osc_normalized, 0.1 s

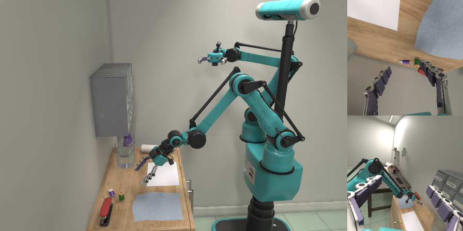R 344 -108 1401, 38 92 -7, 92 -39 -1, 116. L 734 209 900, 67 0 -74, -34 89 -31, 81. Camera 652 1391 1620, -7 -94 -33, -100 7 0

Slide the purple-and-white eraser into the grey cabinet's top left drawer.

[0.000, 0.000, 0.000, 0.000, 0.000, 0.000, -1.00, 0.148, 0.008, -0.009, 0.066, 0.047, -0.071, -0.40]
